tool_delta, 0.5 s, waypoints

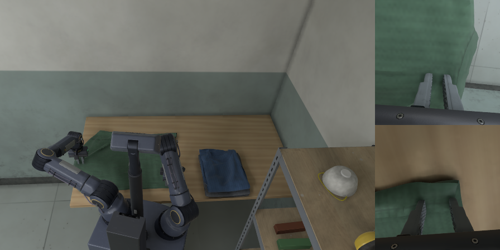R 1 1585 1124, 0 100 0, -8 0 -100, 36. L -552 1589 1247, 1 100 0, -99 1 -12, 16. Base. Camera 1603, 6 70 72, 100 -8 0

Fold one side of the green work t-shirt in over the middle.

R500500503500500500464 L501501502499500500499
